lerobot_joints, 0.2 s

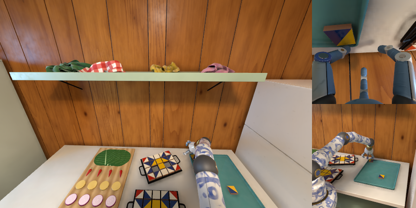R joints 4 69 -26 51 67 47 -119, 806 -96 51, 55 25 -80, 21 88 42, 75, tips 0 -45 146, 40 23 147, -40 23 146. Torso joints 503. Base. Camera 33 155 768, 94 3 -35, 4 -100 0
{"j1.pos": 3.9, "j2.pos": 68.7, "j3.pos": -26.4, "j4.pos": 50.6, "j5.pos": 66.7, "j6.pos": 47.1, "j7.pos": -119.2, "grip.pos": 53, "thumb_x.pos": 0.0, "thumb_y.pos": -45.1, "thumb_z.pos": 146.3, "index_x.pos": 39.9, "index_y.pos": 23.1, "index_z.pos": 146.9, "middle_x.pos": -39.9, "middle_y.pos": 22.6, "middle_z.pos": 146.3, "t1.pos": 503.4, "forward.pos": 0.0, "left.pos": 0.0, "turn_left.pos": 0.0}

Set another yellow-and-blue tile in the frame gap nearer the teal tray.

{"j1.pos": 3.9, "j2.pos": 68.1, "j3.pos": -25.9, "j4.pos": 52.1, "j5.pos": 67.0, "j6.pos": 46.5, "j7.pos": -120.3, "grip.pos": 54, "thumb_x.pos": 0.0, "thumb_y.pos": -45.9, "thumb_z.pos": 146.5, "index_x.pos": 39.9, "index_y.pos": 22.9, "index_z.pos": 147.0, "middle_x.pos": -39.9, "middle_y.pos": 22.5, "middle_z.pos": 146.7, "t1.pos": 503.2, "forward.pos": 0.0, "left.pos": 0.1, "turn_left.pos": 0.0}
